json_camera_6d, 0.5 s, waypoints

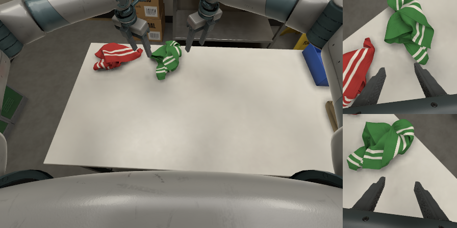R 107 -317 740, -11 29 95, 83 -50 25, 70. L -132 -284 723, 11 28 95, 86 46 -23, 69. Base. Head 0 63. Camera 1461, 0 -45 -89
{"right": {"position": [0.107, -0.317, 0.740], "rotation": [-0.547, -0.817, 0.184, 0.830, -0.498, 0.252], "gripper": 0.070}, "left": {"position": [-0.132, -0.284, 0.723], "rotation": [0.500, -0.844, 0.195, 0.859, 0.455, -0.235], "gripper": 0.069}, "base": [0.000, 0.000, 0.000], "head": [0.001, 1.097]}

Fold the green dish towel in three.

{"right": {"position": [0.107, -0.316, 0.741], "rotation": [-0.546, -0.818, 0.182, 0.830, -0.499, 0.250], "gripper": 0.070}, "left": {"position": [-0.117, -0.271, 0.723], "rotation": [0.560, -0.811, 0.169, 0.828, 0.543, -0.137], "gripper": 0.064}, "base": [0.000, 0.000, 0.000], "head": [0.001, 1.096]}
